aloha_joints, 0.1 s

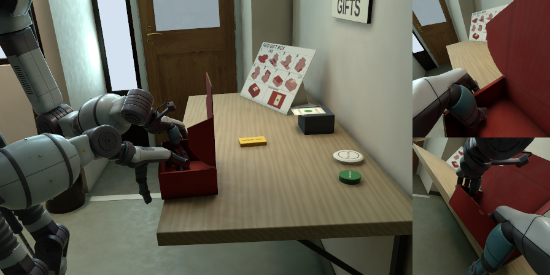R joints 18 39 -43 116 14 -44 23, 527 -70 6, 22 11 -97, 81 54 24, 103, tips 21 -4 153, 30 120 155, 6 121 154. L joints 17 8 -32 108 -31 -102 109, 575 107 22, 35 -10 -93, -20 -98 3, 10, tips 23 -41 151, 29 -75 153, 6 -69 150. Torso joints 552. Base. Camera 699 -1012 517, -4 93 -36, 100 2 -7
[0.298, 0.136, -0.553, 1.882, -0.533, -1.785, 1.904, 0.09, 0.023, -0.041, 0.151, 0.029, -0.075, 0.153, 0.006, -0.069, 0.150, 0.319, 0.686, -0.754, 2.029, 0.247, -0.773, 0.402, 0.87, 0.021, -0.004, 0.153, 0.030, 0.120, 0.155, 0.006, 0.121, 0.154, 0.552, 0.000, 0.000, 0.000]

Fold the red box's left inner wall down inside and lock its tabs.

[0.307, 0.157, -0.560, 1.912, -0.517, -1.774, 1.855, 0.24, 0.021, -0.032, 0.152, 0.029, -0.084, 0.154, 0.006, -0.083, 0.153, 0.358, 0.678, -0.780, 1.995, 0.302, -0.845, 0.390, 0.75, 0.021, -0.003, 0.153, 0.029, 0.120, 0.155, 0.005, 0.106, 0.156, 0.550, 0.000, 0.000, 0.000]
